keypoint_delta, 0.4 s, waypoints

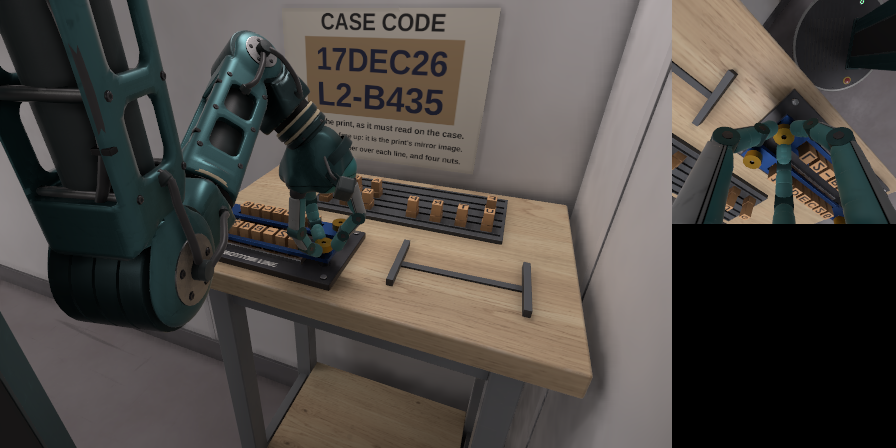R -20 302 480, 5 100 2, -99 5 14, 20, tips 0 -17 152, 15 9 152, -17 10 152. Base. Camera 354, -1 50 87, 100 1 0

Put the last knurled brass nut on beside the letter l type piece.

R500500501485501497515500498t499505498i495499498m508494496
